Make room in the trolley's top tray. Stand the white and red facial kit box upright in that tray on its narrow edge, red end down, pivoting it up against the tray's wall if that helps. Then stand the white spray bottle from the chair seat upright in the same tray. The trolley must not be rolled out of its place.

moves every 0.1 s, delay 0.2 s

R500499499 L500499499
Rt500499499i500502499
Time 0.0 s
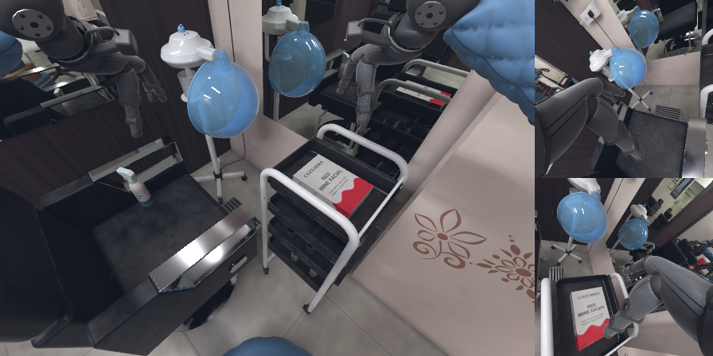C549 R544559355500600500498500600096t517487622i529606624m506607625r482607621e608544296 L442560346500600500502500400096t517513622i529394623m506393625r482393621e381544283

Rt500492497i501509496m500505498r500502499
Rt500484492i502516491m500513492r499510495
Rt500480488i502521485m500519487r499513492
Rt500483488i502517486m500518486r498520485
hold
Rt500496495m500506494
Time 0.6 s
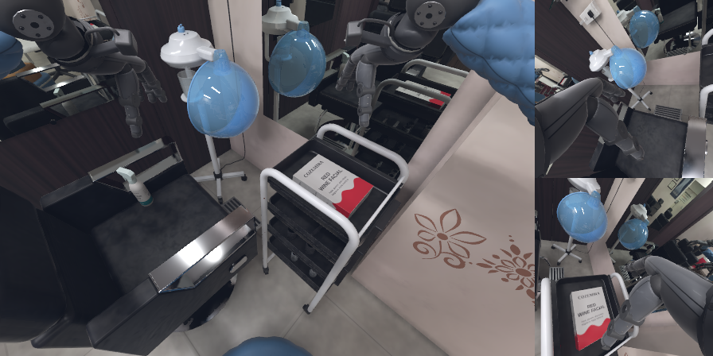C549 R544560355500600500498500600096t517473615i531620617m506619618r481615617e608544296 L441560346500600500502500400096t517513622i529394623m506393625r482393621e381544283

Ri500502498m500503498r500504496
hold
R501503500500502500500r500501499
R502510501500505500500
R502518503500509500500
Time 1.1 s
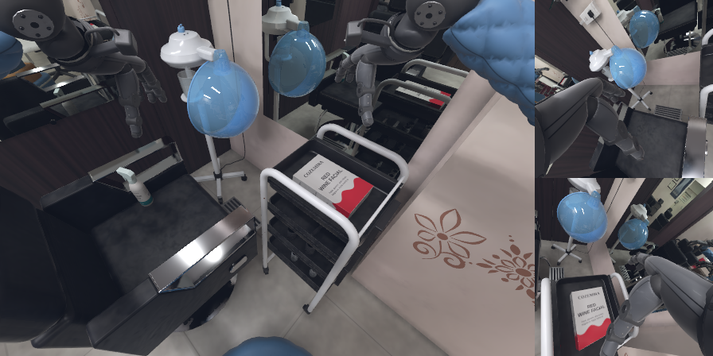C549 R544560355500600500498500600096t517464607i532629607m506631607r480630604e608544296 L441560346500600500502500400096t517513622i529394623m506393625r482393621e381544283

R502524504499512500500t500499499
R503529505499514501500
R504533506499516501500
R504536506499517500500
R504538506499517500500
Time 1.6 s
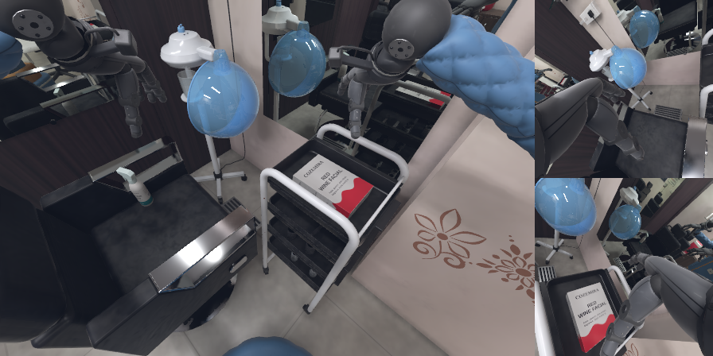C549 R545571357499600499516501599096t517464607i532630606m506632608r479631604e606549296 L441560346500600500502500400096t517513622i529394623m506393625r482393621e381544283

R503540506499517501500e490517501
R503542505499517501500e489517501
R503544503499516500500e488520501
R502546502499515500500e486522500
R501542501500513500500e487521499
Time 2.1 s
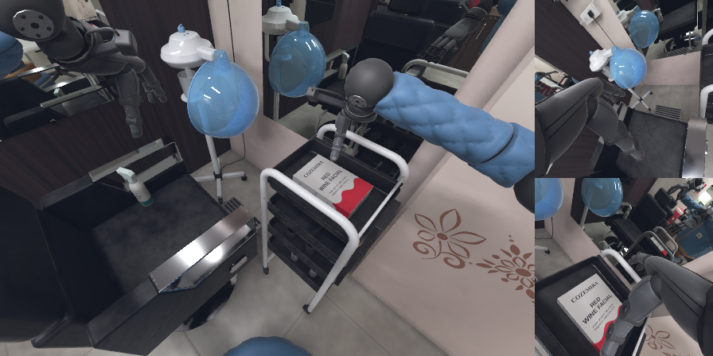C549 R547593361497600496547505588096t517464607i532630606m506632608r479631604e601559297 L441560346500600500502500400096t517513622i529394623m506393625r482393621e381544283

R500536499500511500500e488518499
R501529499500509500500e490514499
R500521500500506500500
R500512499500503500500
R500504498
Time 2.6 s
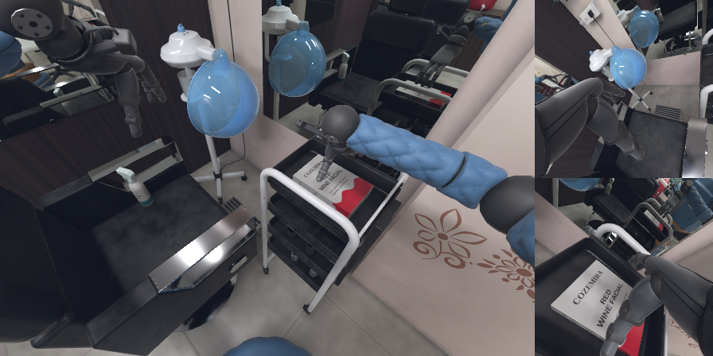C549 R547613362496600496565506575096t517464607i532630606m506632608r479631604e595569296 L441559345500600500502500400096t517513622i529394623m506393625r482393621e381544283

hold
hold
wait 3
R501497499
hold
hold
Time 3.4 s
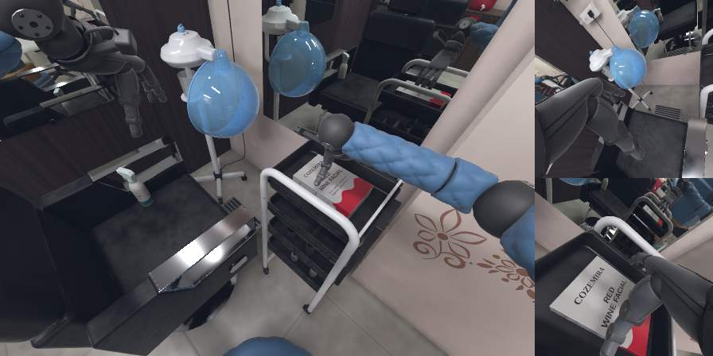C549 R548619362496600496568506573096t517464607i532630606m506632608r479631604e594570296 L441559345500600500502500400096t517513622i529394623m506393625r482393621e381544283

hold
R500503499
R501509499500501500500
R501514498
R502516499
R502517499
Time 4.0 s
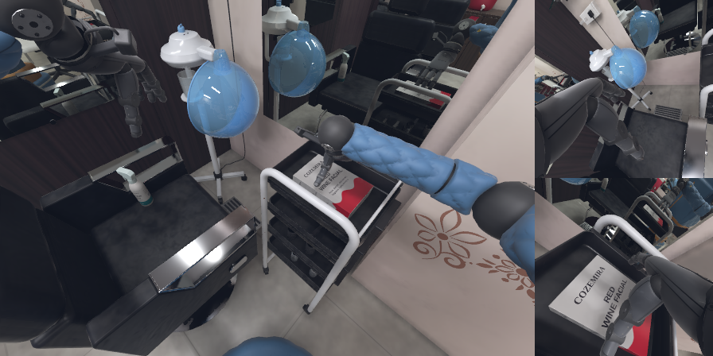C549 R548620362496600496569506572096t517464607i532630606m506632608r479631604e594571295 L441559345500600500502500400096t517513622i529394623m506393625r482393621e381544283

R501516499
R501512499
R501509499
hold
hold
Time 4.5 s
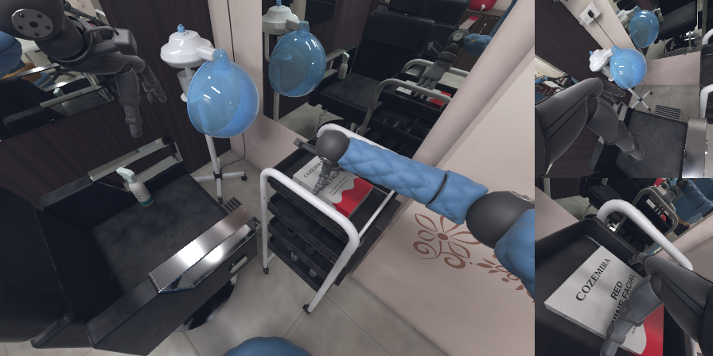C549 R548629362496600496569506572096t517464607i532630606m506632608r479631604e593575294 L441559345500600500502500400096t517513622i529394623m506393625r482393621e381544283

R500498499
hold
Rt500503502i500497503m500496503r500497503
Rt500506506i499492507m500491507r501492507
Rt500512510i499488510m500487510r501488510
Rt500504505i499487509m500488509r501488509
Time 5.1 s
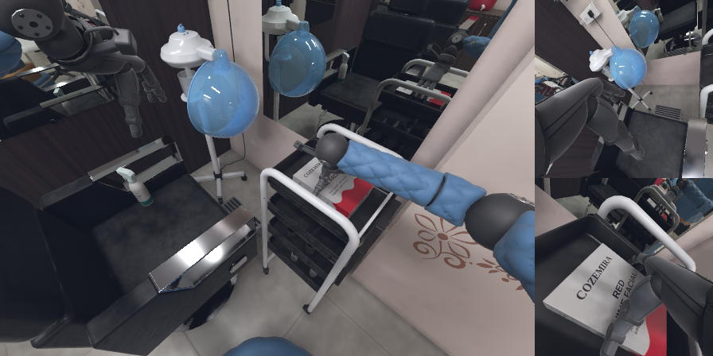C549 R548631362496600496569506572096t517465607i532628608m506629609r480629605e593576293 L441559345500600500502500400096t517513622i529394623m506393625r482393621e381544283

Rt500500498i500500499m500502498r500497503 L501498499
Rt500500498i500500498r500499500
R500501498t500503501i500500499m500503497r500499500
Rt500508507i500494504m500496503
Rr500499500
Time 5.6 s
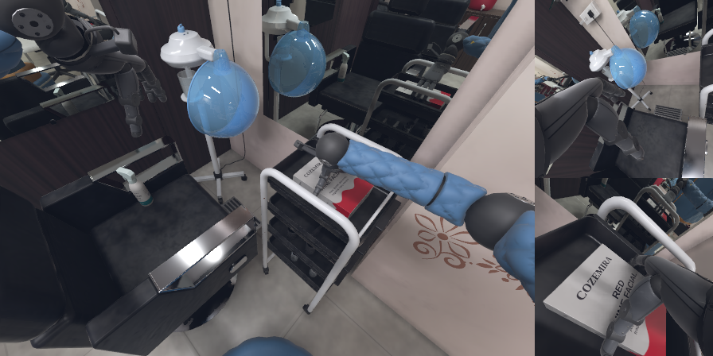C549 R548630362496600496569506572096t517467609i531622612m506624613r481620613e593575293 L442559346500600500502500400096t517513622i529394623m506393625r482393621e381544283

hold
hold
Rt500505503
hold
hold
hold
Rt499503501
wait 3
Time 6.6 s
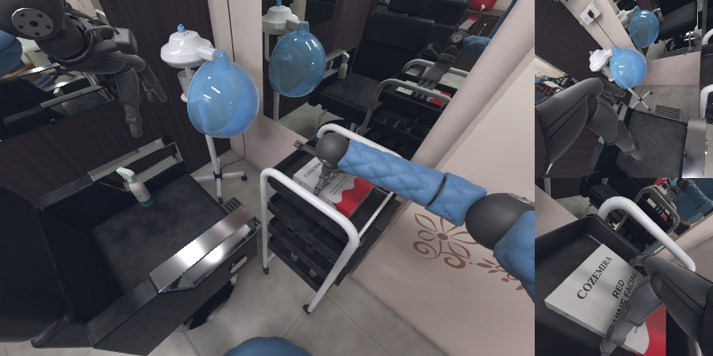C549 R548630362496600496569506572096t517469613i531621614m506620616r481620612e593576294 L442559346500600500502500400096t517513622i529394623m506393625r482393621e382544283

Rt500503502i500497502
Rt500501501i500499501
Rt500500499i500501500m500501500r500501500
Ri500501499m500502499r500502499
Rt500500498i500501498m500503498r500503498
Rt500498498i500502498m500503497r500503497
Rt500496496i501505496m500506495r499505495
Rm500505495
Rt501498498i500502498r500504497
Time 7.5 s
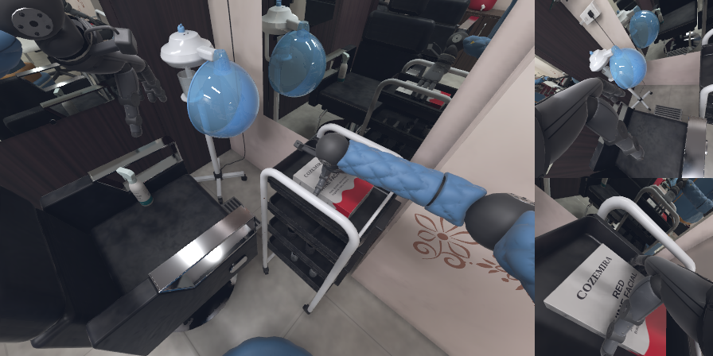C549 R548630362496600496569506572096t516467609i531623612m506623615r480622611e593576293 L442559346500600500502500400096t517513622i529394623m506393625r482393621e382544283

Rt501501500
Rt501502502
R500500499
R500501499
hold
Rt500502501
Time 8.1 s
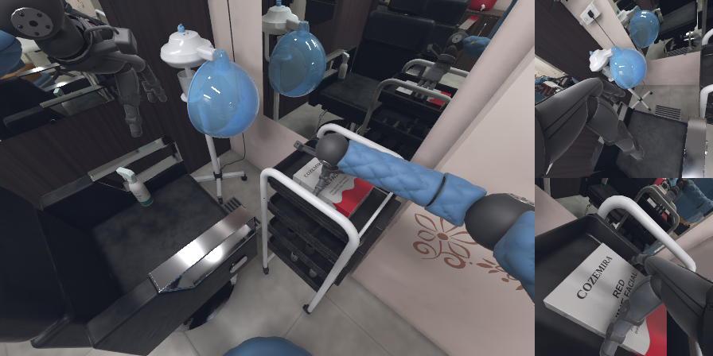C549 R548631362496600496569506572096t517465608i531627609m506628610r480627606e593576293 L442559345500600500502500400096t517513622i529394623m506393625r482393621e381544283

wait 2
Rt500499500i499494505m500495505r501495504
Ri499488509m500490509r501490508
Rt500499499i499488509m500488509r501489509
Rt500504502i500500499m500502497r500497503
R500501498t500507504m500505494
